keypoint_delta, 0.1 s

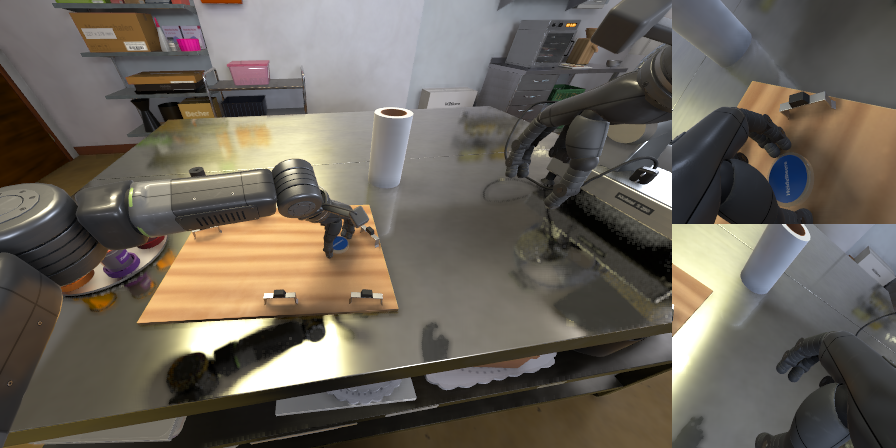R 275 167 285, 0 100 0, 0 0 100, 61, tips 15 9 124, 24 85 125, 6 84 125, -10 40 66, -21 39 59. L 5 391 392, 0 100 -1, -52 -1 -85, 61, tips 15 -9 125, 23 -85 125, 7 -85 125, -10 -40 66, -21 -39 60. Base. Head 0 30. Camera 415, 0 65 76, 100 0 0

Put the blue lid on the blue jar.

R500500500500500495500500504t500500500i500500500m500500500r500500500l500500500 L500500500504500506496500494t500495500i500505500m500506500r500500500l501500499 B500500500 E500499
